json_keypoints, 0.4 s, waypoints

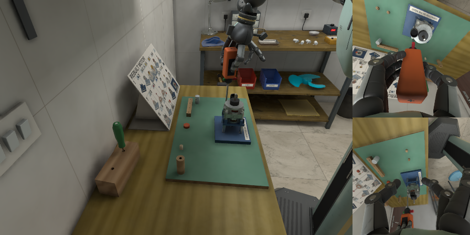R 462 -138 1078, -5 30 -95, -99 -17 0, 45, tips 0 -33 145, 23 102 129, 0 30 147, -23 102 129. L 458 70 1139, 20 11 -97, -51 86 -1, 36, tips 0 29 144, 23 -20 146, 0 -24 146, -23 -24 146. Base. Camera 310 859 1459, 36 -73 -58, -91 -41 -4
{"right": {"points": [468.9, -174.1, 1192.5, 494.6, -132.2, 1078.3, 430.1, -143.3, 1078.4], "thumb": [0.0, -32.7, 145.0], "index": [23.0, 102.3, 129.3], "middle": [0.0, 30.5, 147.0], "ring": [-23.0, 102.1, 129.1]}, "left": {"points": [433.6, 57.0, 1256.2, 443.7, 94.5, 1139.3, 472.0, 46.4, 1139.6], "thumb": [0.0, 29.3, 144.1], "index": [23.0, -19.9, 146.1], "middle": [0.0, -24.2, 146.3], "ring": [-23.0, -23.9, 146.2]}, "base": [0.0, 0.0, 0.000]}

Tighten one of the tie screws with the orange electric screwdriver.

{"right": {"points": [468.8, -173.9, 1192.6, 494.5, -132.1, 1078.3, 430.0, -143.2, 1078.5], "thumb": [0.0, -32.4, 144.9], "index": [23.0, 101.4, 130.0], "middle": [0.0, 30.1, 146.9], "ring": [-23.0, 101.4, 129.9]}, "left": {"points": [432.8, 56.9, 1250.5, 446.7, 88.0, 1133.7, 467.4, 52.8, 1133.9], "thumb": [0.0, -0.3, 132.3], "index": [23.0, -3.9, 140.2], "middle": [0.0, -6.2, 140.3], "ring": [-23.0, -8.0, 141.2]}}
